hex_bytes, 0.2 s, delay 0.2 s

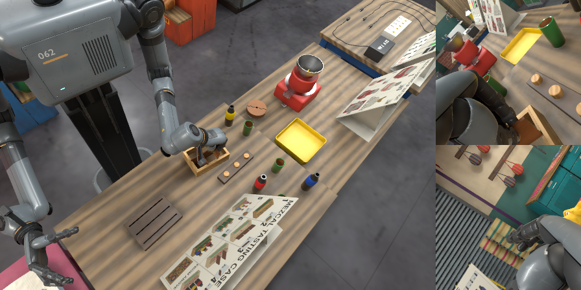R -327 761 107, 99 -14 3, 3 0 -100, 96, tips 17 -13 122, 29 106 123, 6 107 125, -18 107 121. L 66 881 510, 5 99 12, -85 10 -52, 0, tips 16 -39 123, 24 -53 125, 6 -53 124, -14 -43 56. Camera 979, 7 86 51, 100 -8 0

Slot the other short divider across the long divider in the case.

8008008008008008000008008008008008008008008008008008008008077FD805800800800FFF800800800800800800800800800800800800
